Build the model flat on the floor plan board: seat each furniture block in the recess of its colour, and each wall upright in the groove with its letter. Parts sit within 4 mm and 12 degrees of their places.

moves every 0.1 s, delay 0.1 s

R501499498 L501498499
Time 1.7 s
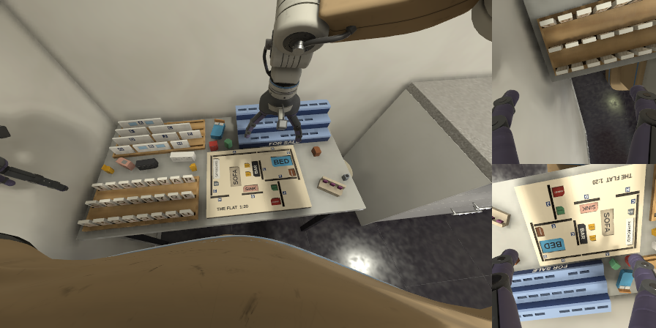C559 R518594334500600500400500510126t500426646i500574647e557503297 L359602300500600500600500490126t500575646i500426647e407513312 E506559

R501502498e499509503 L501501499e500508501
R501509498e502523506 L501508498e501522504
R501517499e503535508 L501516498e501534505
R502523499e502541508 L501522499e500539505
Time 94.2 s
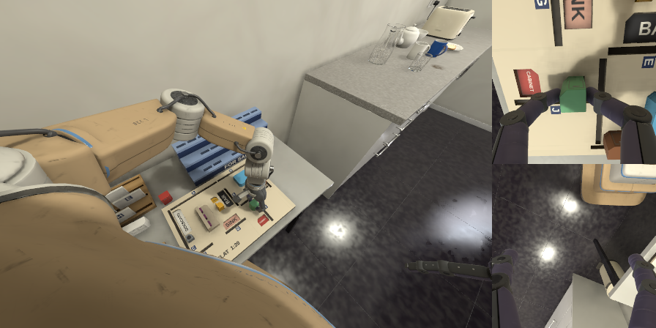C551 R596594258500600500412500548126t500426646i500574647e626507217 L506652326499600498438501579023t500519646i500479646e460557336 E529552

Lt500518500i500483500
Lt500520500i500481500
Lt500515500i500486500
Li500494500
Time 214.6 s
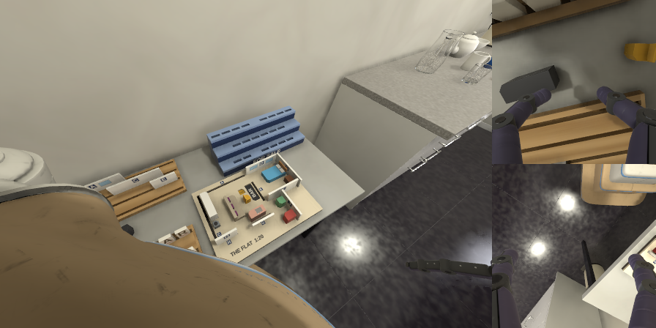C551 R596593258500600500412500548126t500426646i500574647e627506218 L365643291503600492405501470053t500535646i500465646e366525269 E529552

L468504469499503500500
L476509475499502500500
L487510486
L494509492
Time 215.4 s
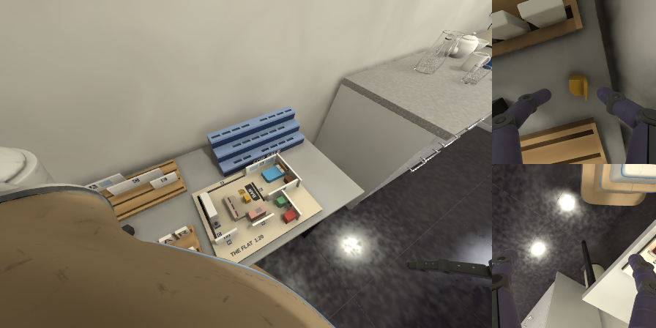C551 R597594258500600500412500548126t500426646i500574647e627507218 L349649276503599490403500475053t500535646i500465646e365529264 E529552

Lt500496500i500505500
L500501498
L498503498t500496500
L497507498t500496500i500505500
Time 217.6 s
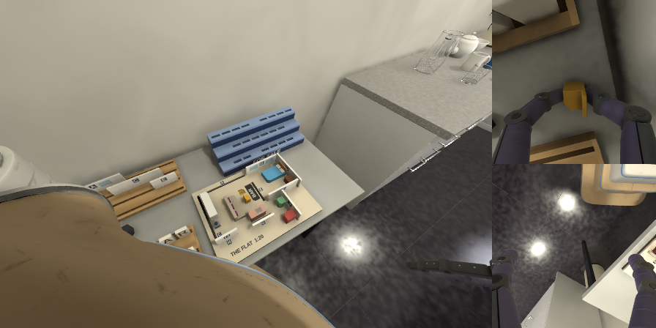C551 R597594258500600500412500548126t500426646i500574647e627507218 L348657275502599490403500475017t500518645i500484646e366539261 E529552

L500491499
L500483499
L502471499
L504462501
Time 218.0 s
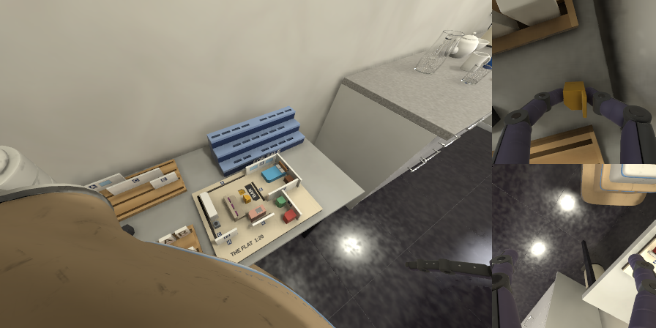C551 R597594258500600500412500548126t500426646i500574647e627507218 L348652275502599490403500475017t500518645i500484646e366536260 E529552

L511467507500499500500
L519478516
L530488525500498499500
L540496531500497499500
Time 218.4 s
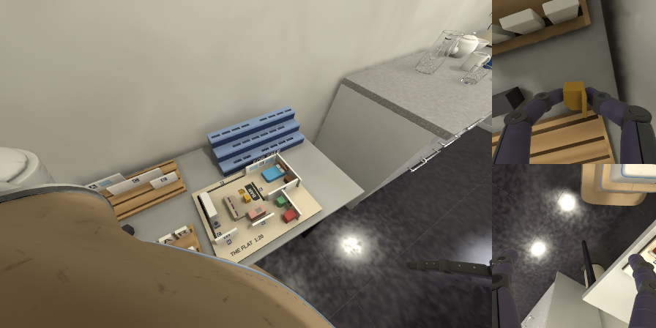C551 R596594258500600500412500548126t500426646i500574647e627507218 L353640280502599490403499474017t500518645i500484646e366526259 E529552

L547499536500497500500e497509520
L550499537500497500500e497513526
L553498537500497499500e497512531
L554498536500497499500e499514538
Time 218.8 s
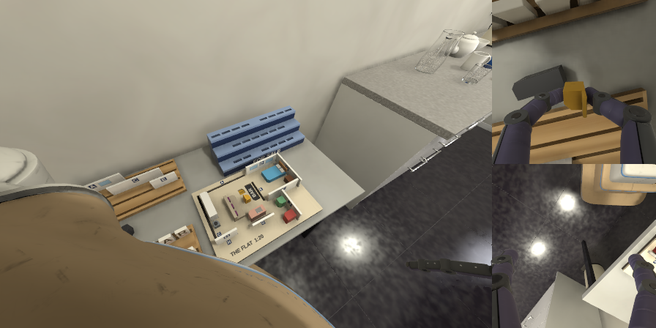C551 R596593258500600500412500548126t500426646i500574647e627506218 L377640298503599490405500469017t500518645i500484646e365529270 E529552

L554499534500497500500
L555499532500497500500
L557499531500497499500
L557499529500497499500
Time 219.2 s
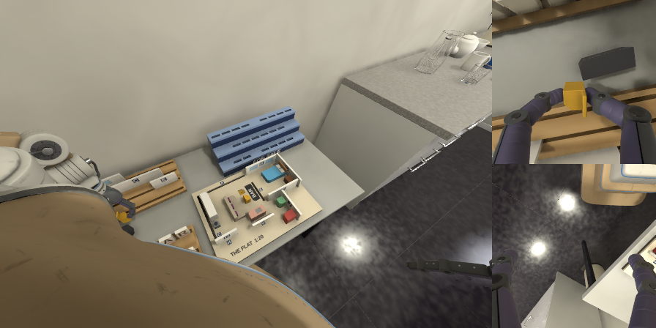C551 R596594258500600500412500548126t500426646i500574647e627507218 L397640311503599490406499466017t500518645i500484646e366534286 E529552

L557498527500497500500
L558498526500497499500
L559498525501497499500
L559498523501497500500
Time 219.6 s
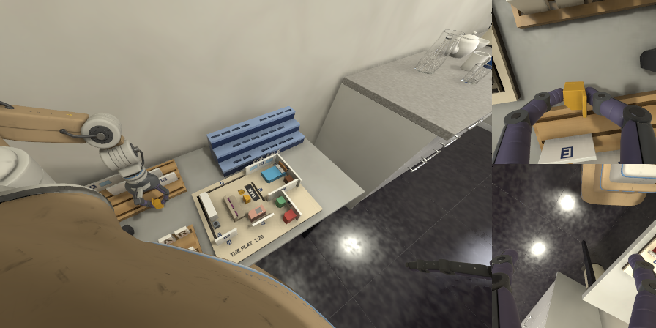C551 R596594258500600500412500548126t500426646i500574647e627507217 L422640323504599490408500462017t500518645i500484646e377539310 E529552

L561499522500497500500e550507549
L561499520500497499500e554504543
L560498519501497499500
L561498517
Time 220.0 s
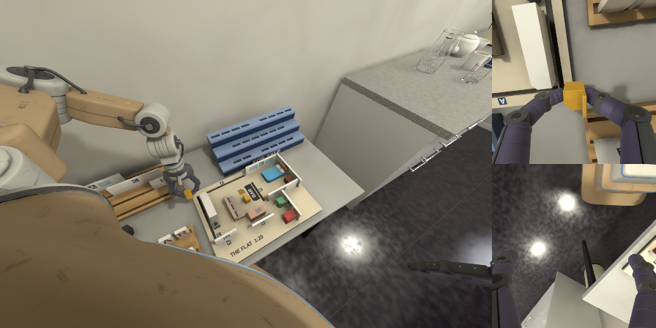C552 R596594258500600500412500548126t500426646i500574647e626506217 L448640332504599490409500458017t500518645i500484646e397542330 E529552

L562499515500498500500
L561500513500497500500
L559504512500497499500
L556510510501497499500
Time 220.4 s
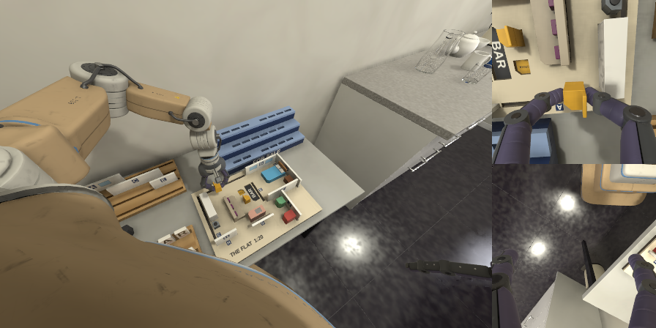C552 R596594257500600500412500548126t500426646i500574647e626506217 L474641339504599490411499455017t500518645i500484646e421545341 E529552

L545517507
L532522504501499500500
L519519503
L508512501e513507497
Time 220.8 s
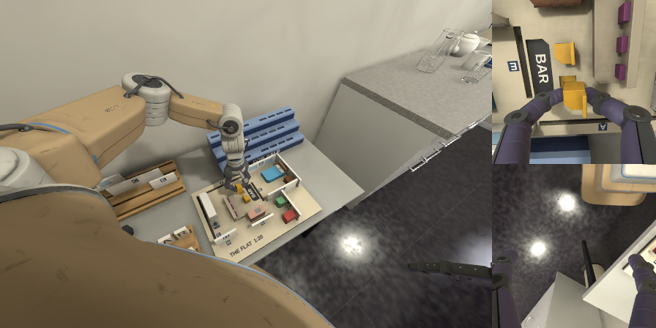C552 R596594257500600500412500548126t500426646i500574647e626506217 L492649342504599490412499452017t500518645i500484646e442551341 E529552

L501505500e505501499
hold
L499499499
hold
L499499499501499500500
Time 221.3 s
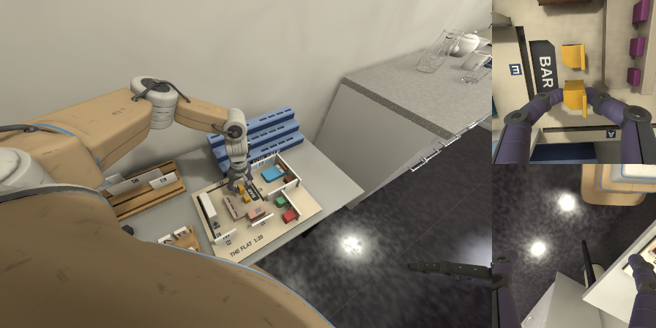C551 R596594257500600500412500548126t500426646i500574647e626506217 L493651343505599491412500452017t500518645i500484646e445552341 E529552

L499499498508499504500
L500498497514500507500
L501498497511500505500
hold
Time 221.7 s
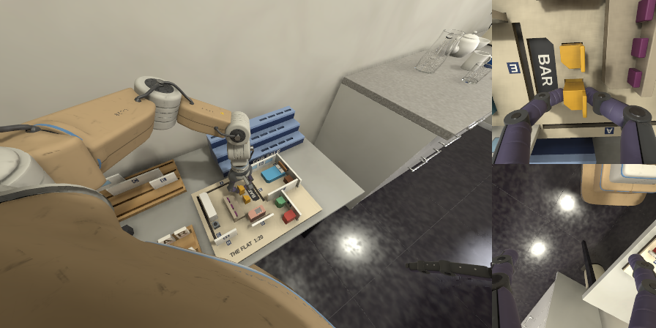C552 R596594257500600500412500548126t500426646i500574647e626506217 L493651342499600501412500452017t500518645i500484646e449552340 E529552

L499499499
hold
L499498500499500499500
L498498500493500496500
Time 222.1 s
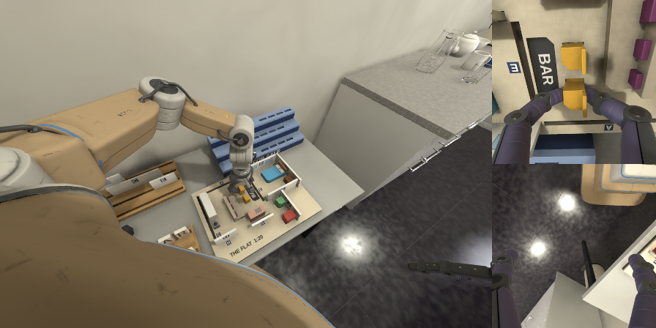C552 R596594257500600500412500548126t500426646i500574647e626506217 L493651342498600505413501451017t500518645i500484646e450553340 E529552

L497498501487500493500
L497498501490500494500
hold
hold
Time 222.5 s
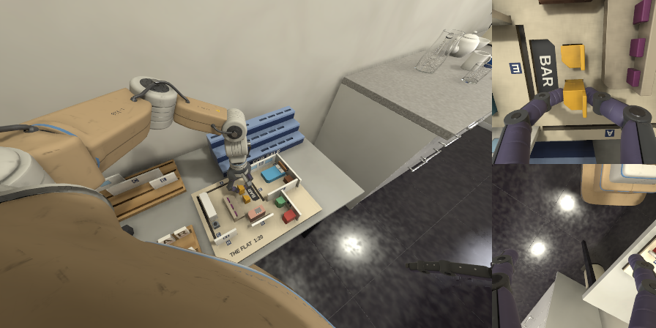C552 R596594257500600500412500548126t500426646i500574647e626507217 L493651343505600492413501451017t500518645i500484646e444553341 E529552

L500499499
hold
hold
L499500499499499500500
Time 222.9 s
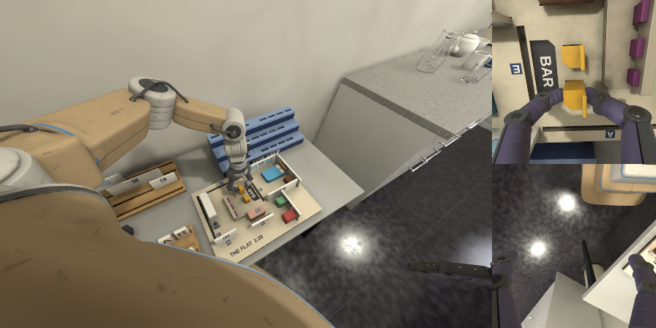C551 R596594257500600500412500548126t500426646i500574647e626507217 L493651343505600492413501451017t500518645i500484646e444553341 E529552

L500501499
L500503499
L499503499
L499504499
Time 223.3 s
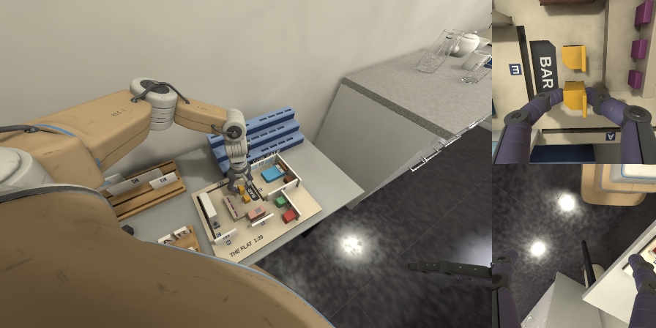C552 R596594257500600500412500548126t500426646i500574647e626506217 L493652343505599491413500450017t500518645i500484646e445554340 E529552

L499504500
L499503499
hold
L499499499
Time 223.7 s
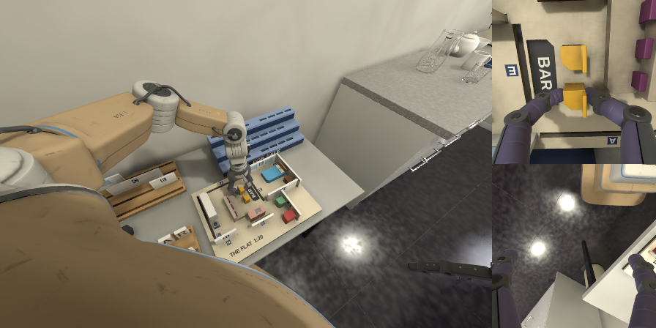C552 R596594257500600500412500548126t500426646i500574647e626506217 L493654343505599491413500451017t500518645i500484646e445555340 E529552

hold
Lt500480491i500530484
Lt500493497i500511496
L499498499t500501500i500499500
Lt500503500i500497500
Lt500505500i500495500
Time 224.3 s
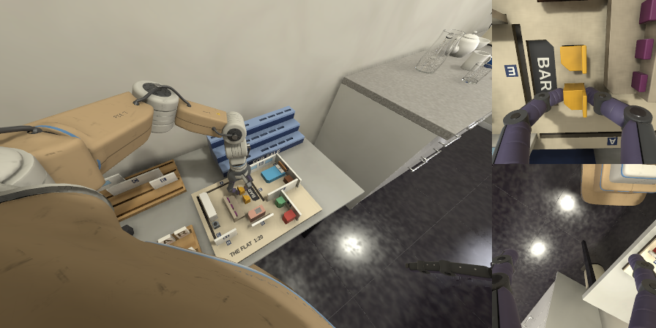C552 R596594257500600500412500548126t500426646i500574647e626506217 L493654343505599491413500451019t500519645i500483646e445555340 E529552

Lt500508500i500491500
hold
Lt500503501i500495501
L499498500i500498500
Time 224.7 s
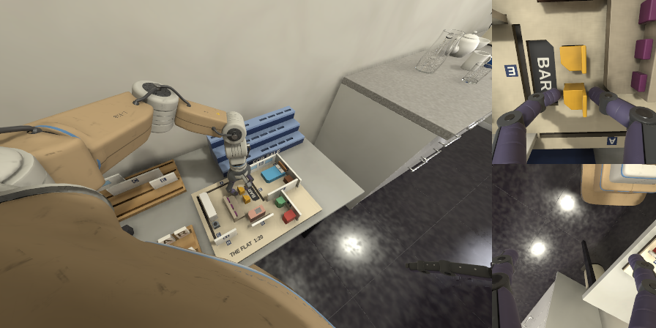C552 R596594257500600500412500548126t500426646i500574647e626506217 L493654343505599491413500451034t500526645i500475646e445555340 E529552

L499492500
L496484499501501500500
L488474499501504500500
L479466500500508500500e479476506
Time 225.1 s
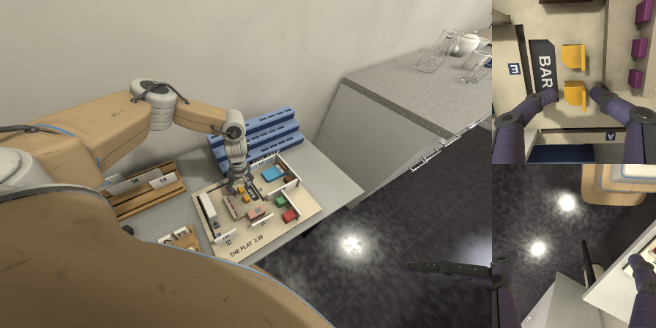C552 R596594257500600500412500548126t500426646i500574647e626506217 L493651343505600492413500451036t500527646i500473646e444553341 E529552

L465471501500513501500e473476505
L453480501501517501500
L444491501501520501500
L439497502501522501500
